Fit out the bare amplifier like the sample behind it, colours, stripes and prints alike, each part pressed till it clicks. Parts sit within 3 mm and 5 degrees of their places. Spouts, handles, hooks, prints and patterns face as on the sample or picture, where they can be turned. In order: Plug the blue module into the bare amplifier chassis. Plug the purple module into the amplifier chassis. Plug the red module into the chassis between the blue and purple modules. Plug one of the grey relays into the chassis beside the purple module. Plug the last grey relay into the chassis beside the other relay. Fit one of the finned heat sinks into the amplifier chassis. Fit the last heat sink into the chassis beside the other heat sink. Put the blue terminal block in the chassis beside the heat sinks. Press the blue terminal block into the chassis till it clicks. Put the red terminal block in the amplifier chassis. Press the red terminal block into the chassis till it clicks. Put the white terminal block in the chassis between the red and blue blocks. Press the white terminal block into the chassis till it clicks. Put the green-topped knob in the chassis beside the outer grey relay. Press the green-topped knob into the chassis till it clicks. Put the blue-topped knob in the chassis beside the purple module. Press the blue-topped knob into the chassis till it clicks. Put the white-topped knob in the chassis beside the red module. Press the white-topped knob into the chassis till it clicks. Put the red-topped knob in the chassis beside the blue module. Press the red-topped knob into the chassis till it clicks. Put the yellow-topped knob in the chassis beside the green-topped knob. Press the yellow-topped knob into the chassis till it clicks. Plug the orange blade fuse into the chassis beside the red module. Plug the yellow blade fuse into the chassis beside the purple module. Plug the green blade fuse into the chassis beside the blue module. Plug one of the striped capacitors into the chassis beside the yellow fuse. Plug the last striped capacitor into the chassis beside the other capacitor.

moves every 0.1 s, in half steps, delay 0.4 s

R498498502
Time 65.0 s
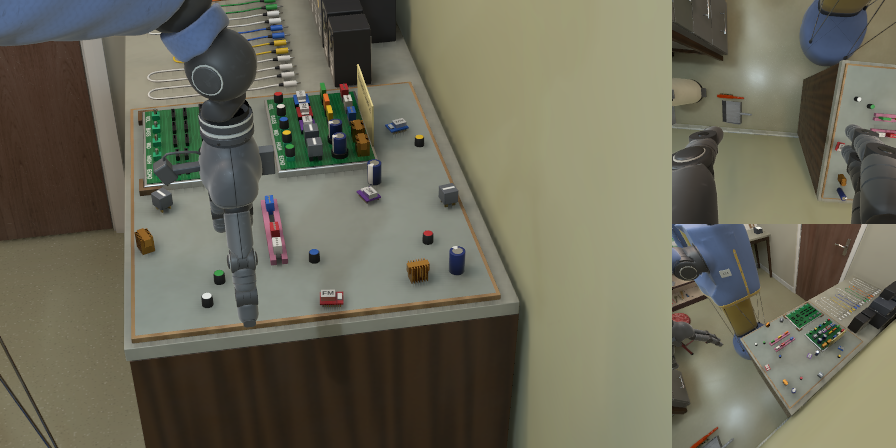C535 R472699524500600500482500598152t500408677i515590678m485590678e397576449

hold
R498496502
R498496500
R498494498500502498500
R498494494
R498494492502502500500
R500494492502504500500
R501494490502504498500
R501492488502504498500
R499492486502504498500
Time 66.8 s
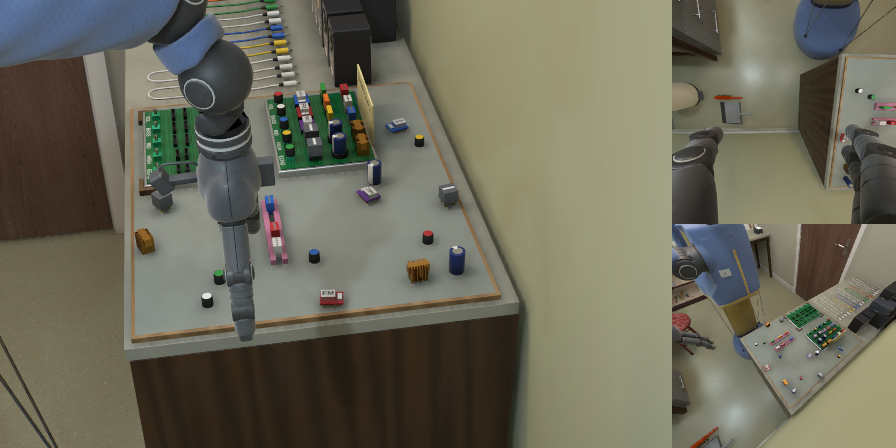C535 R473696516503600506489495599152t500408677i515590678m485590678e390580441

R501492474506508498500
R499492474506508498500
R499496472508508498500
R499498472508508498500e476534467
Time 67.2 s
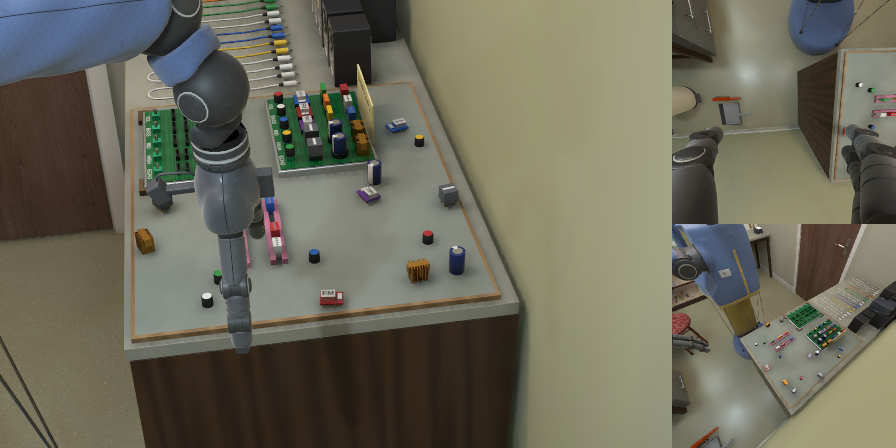C535 R474695511504599509495491599152t500408677i515590678m485590678e385584435

R499500474508508498500e477532471
R499498476508508498500e478536469
R499500474508508498500e478542467
R501502474510510499500e478544467
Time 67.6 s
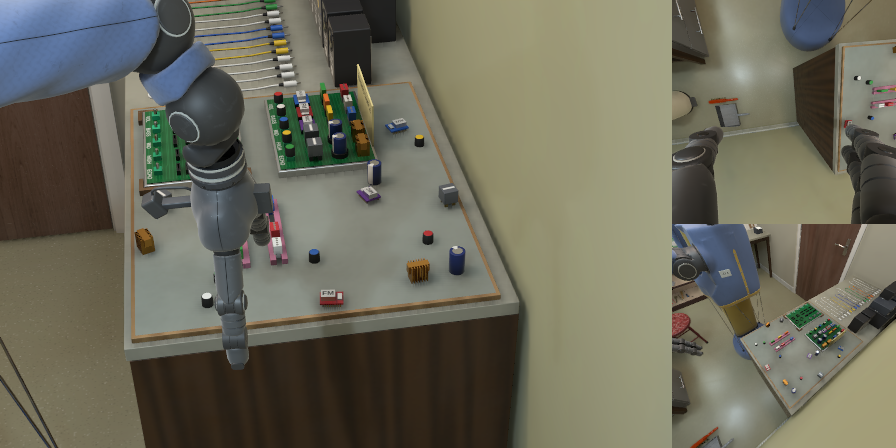C535 R475694504506599515501485599152t500408677i515590678m485590678e380590429

R499504476510510499500
R499506476510508501500
R499508478510508501500
R501510480510508499500
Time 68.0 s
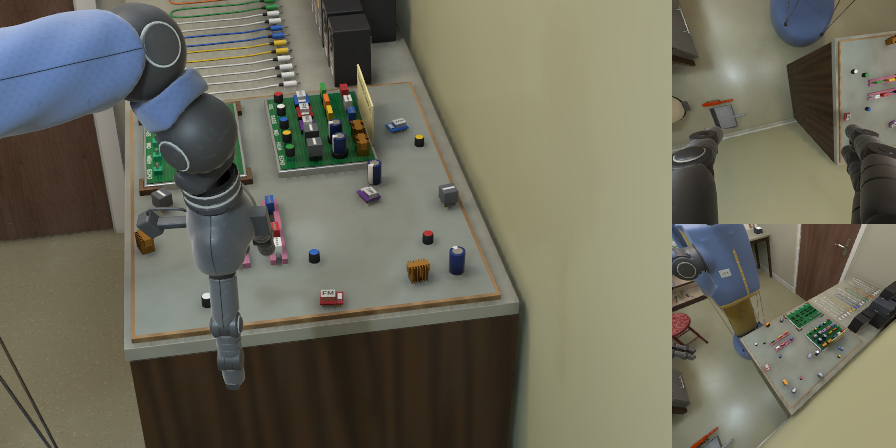C535 R475695498508597521507478597152t500408677i515590678m485590678e374598422

R501510482512506499500e481556471
R503512484512506501500
R503514486512508501500
R505516488512508501500
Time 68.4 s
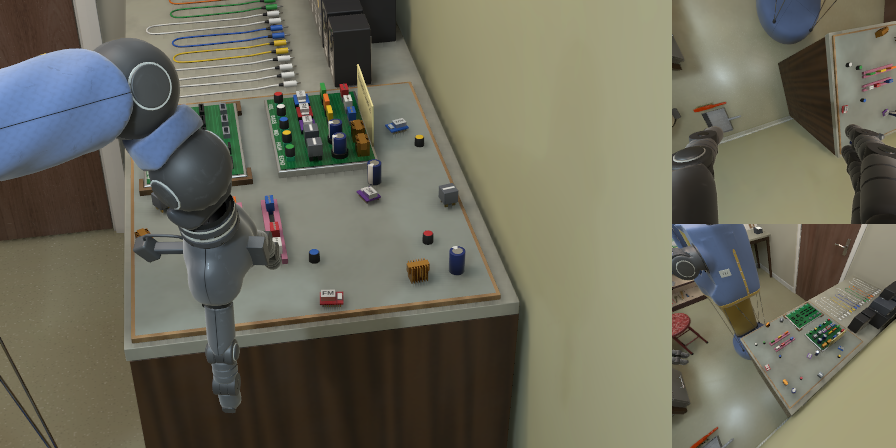C535 R476697492510595529514470594152t500408677i515590678m485590678e370608415

R507516488512506501500
R506518492512504501500
R508520494512504499500
R512520495512506499500
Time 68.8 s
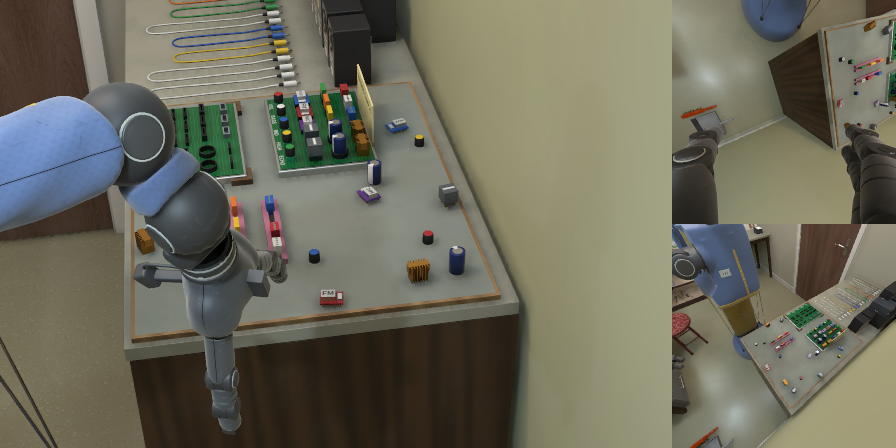C535 R477700488512592538519461590152t500408677i515590678m485590678e366620409

R514520497512506501500e505566486
R514522501512504501500e507564488
R516524501512504501500e507562490
R518522503510504501500e510558493
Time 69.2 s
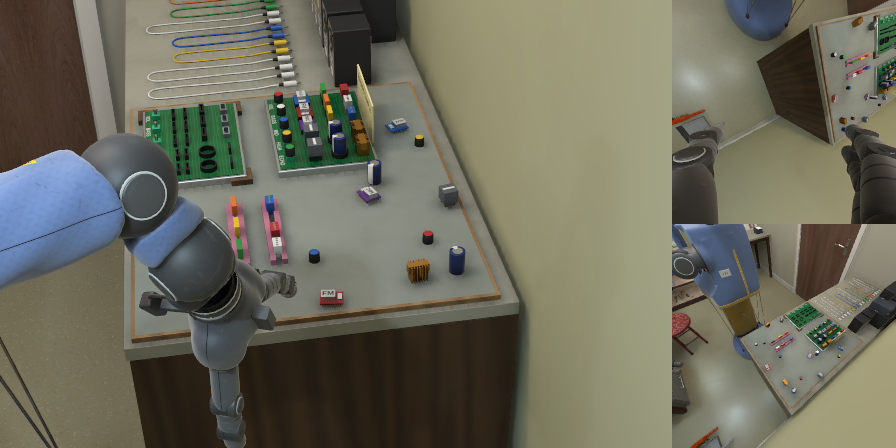C535 R479705486513588546522452585152t500408677i515590678m485590678e365633405

R520524505510504501500e516560497
R522524509510504501500e516552499
R523524511510502501500e520548501
R525524513510502501500e524550503
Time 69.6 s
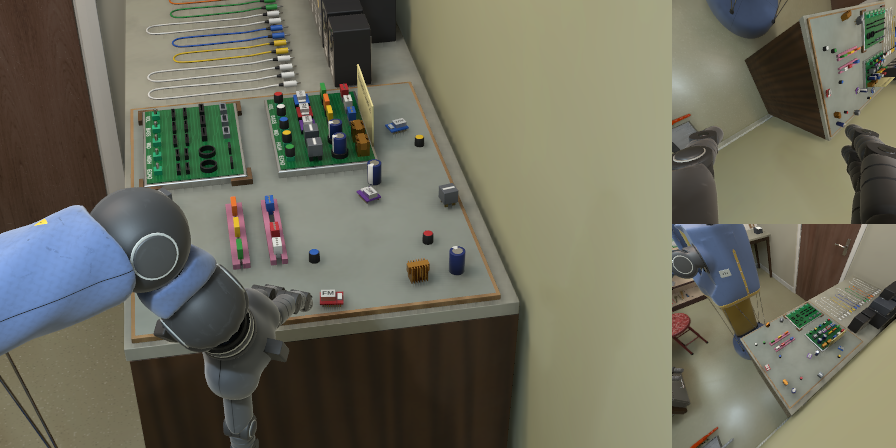C535 R483710486515583554526444579152t500408677i515590678m485590678e366647402

R527524519510502501500
R527524523508500500500
R527524525508500500500e532546508
R529524530508500502500e536540510
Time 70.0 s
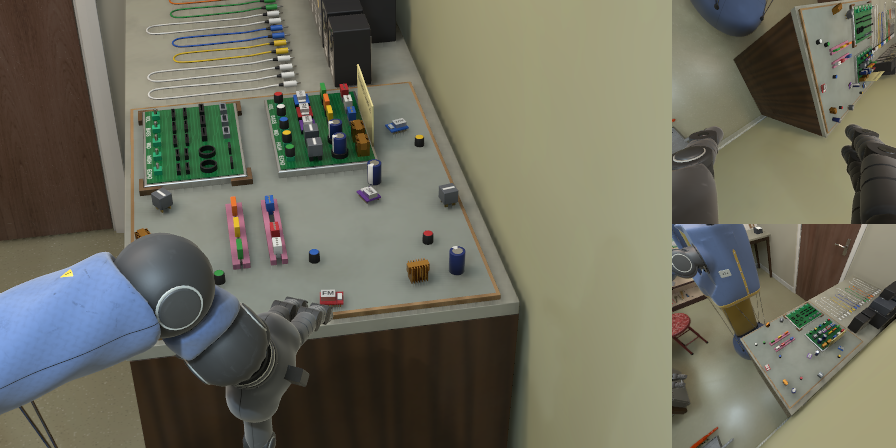C535 R488716487515578560528438573152t500408677i515590678m485590678e370659402

R528522532508500502500e537538512
R534520540508498500500e545544516
R534520542506496500500e547536518
R532518544506496500500e547530518
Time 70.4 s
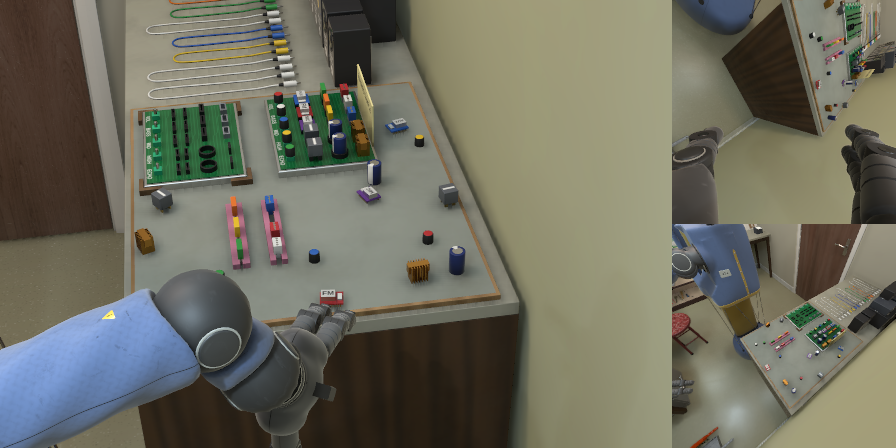C535 R494722492515574566529433568152t500408677i515590678m485590678e377671403

R532514546506498500500e547534520
R532512548504498500500e549528523
R531512552504496500500e551522525
R531510554504494500500e551520527
